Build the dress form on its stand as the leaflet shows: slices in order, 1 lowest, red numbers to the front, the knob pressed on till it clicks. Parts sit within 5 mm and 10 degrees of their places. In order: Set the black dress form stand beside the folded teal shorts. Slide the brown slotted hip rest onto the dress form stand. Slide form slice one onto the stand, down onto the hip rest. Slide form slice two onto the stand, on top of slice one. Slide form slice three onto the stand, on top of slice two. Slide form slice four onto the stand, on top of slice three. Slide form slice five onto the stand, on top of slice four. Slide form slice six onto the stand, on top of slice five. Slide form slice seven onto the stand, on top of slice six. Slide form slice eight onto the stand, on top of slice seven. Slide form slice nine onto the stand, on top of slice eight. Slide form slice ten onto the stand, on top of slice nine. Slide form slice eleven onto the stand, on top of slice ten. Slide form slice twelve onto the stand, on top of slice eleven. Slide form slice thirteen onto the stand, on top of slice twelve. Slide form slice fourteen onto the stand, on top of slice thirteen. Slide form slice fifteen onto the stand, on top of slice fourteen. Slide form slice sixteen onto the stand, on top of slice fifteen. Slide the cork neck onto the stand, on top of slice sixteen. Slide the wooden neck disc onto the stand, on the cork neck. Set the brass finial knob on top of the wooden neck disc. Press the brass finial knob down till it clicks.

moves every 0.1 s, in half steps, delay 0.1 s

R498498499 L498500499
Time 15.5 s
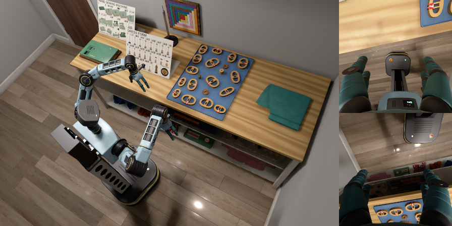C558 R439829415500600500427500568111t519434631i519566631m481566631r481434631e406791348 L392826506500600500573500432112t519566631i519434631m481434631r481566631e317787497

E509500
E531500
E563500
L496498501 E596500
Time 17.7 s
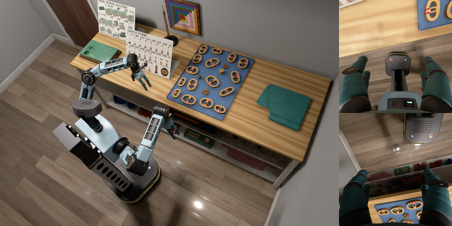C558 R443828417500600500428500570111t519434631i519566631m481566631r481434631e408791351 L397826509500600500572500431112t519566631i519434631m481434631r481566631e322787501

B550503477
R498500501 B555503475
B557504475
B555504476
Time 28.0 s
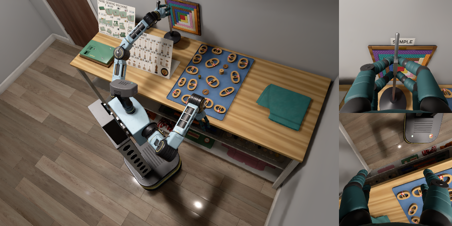C558 R491829425500600500439500579111t519434631i519566631m481566631r481434631e448792363 L450782635549531582586500449001t518508630i519492631m481491630r481508630e366800553

B521438500
B521438500
B521441500
B520445500
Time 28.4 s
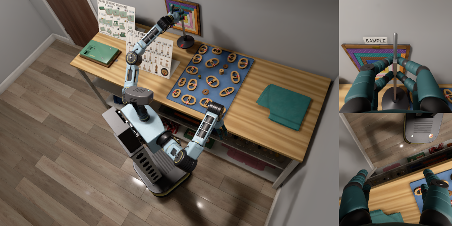C558 R515829409500600500439500579111t519434631i519566631m481566631r481434631e471792348 L474782619549531581586499448001t518508630i519491631m481491630r481508630e388801538

B517451500
B514458500
B511467500
B508478500
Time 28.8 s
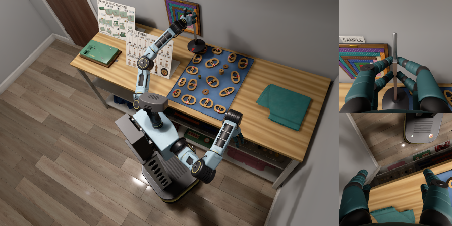C558 R534829396499600500439500579111t519434631i519566631m481566631r481434631e490792335 L494782606549531581586500448001t518508630i519491631m481491630r481508630e408801525

B504489500
B500494501
B495490502
B491480504
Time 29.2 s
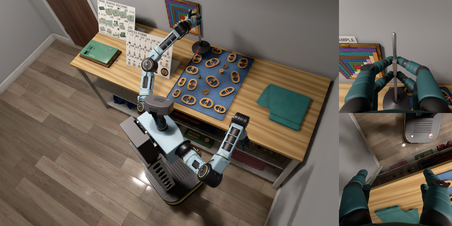C558 R540829393500600500439500579111t519434631i519566631m481566631r481434631e496792331 L499782602549531581586499449001t518508630i519491631m481491630r481508630e413800521

B486469506
B482460508
B479452509
Lm500544461r500461464 B476446511
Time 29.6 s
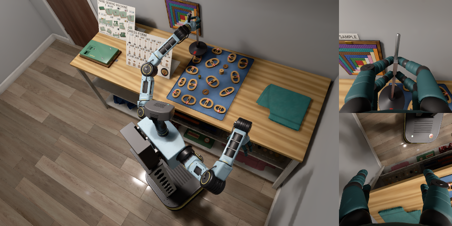C558 R543829382500600499438500578111t519434631i519566631m481566631r481434631e500792319 L498782592547531583587500450001t518508630i519492631m481490631r481507630e414800508

L497488488500500500500 B474442512
L496486489 B473440512
B474440512
B474441512
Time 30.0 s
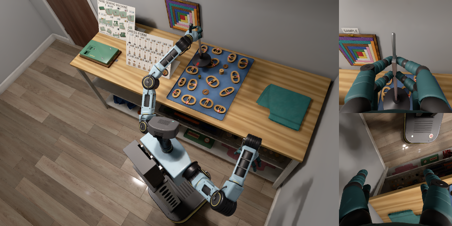C558 R550829360500600500435500576111t519434631i519566631m481566631r481434631e510792296 L499782567545531584588500453001t518507630i519490631m481490631r481507630e418800481

B475444512
B477449510
B481456509
L497488490501500497500 B484464507
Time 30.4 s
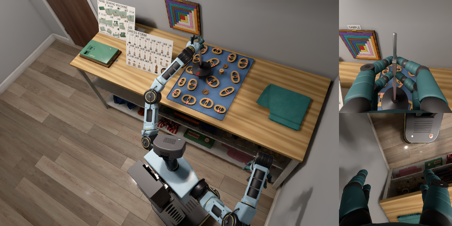C558 R558829338500600500432500574111t519434631i519566631m481566631r481434631e520792273 L499782543541531586590500456001t518507630i519491631m481490631r481507630e422801455

B488473505
B492483503
hold
hold
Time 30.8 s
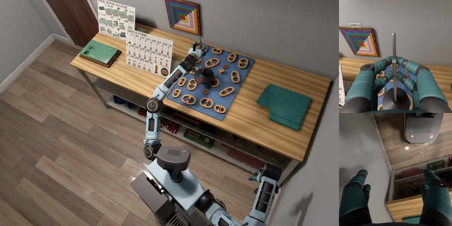C558 R563829327500600500431500573111t519434631i519566631m481566631r481434631e526792262 L501782531540532586591500458001t518507630i519490631m481490631r481507630e424801442

L493488496
hold
hold
hold
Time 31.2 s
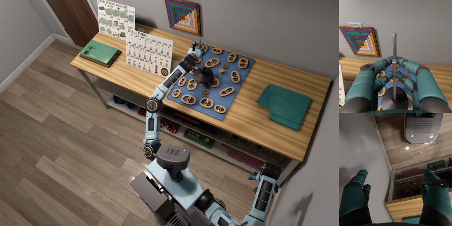C558 R563829328500600499431500573111t519434631i519566631m481566631r481434631e525792262 L500783533540531586591500458001t518507630i519491631m481490631r481506630e424801442

hold
hold
hold
hold
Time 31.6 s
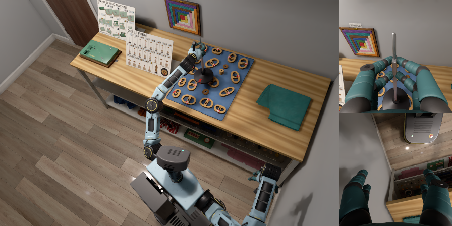C558 R563829327500600500431500573111t519434631i519566631m481566631r481434631e525792261 L501782531540531586591500458001t518507630i519490631m481490631r481507630e424801442

L509486468502502499500
L525486446
L541486423502504499500
L550486410502506499500
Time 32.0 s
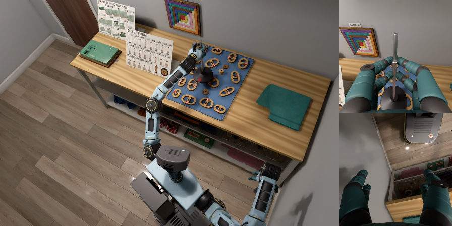C558 R563829328500600499431500573111t519434631i519566631m481566631r481434631e526792261 L502783530541531586590500457001t518508630i519491631m481489631r481506630e423800442

L554486402
L554486402502506499500
L554488404502506499500
L553488406502506499500
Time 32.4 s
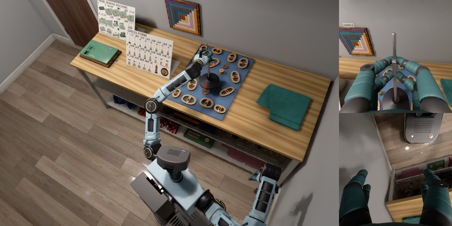C558 R563829327500600500431500573111t519434631i519566631m481566631r481434631e525792261 L511782516543531585589500455001t518507630i519490631m481490631r481507630e424798440

L553488406502506499500
L552486405502506499500
L554488402502508499500
L554488402e534482475
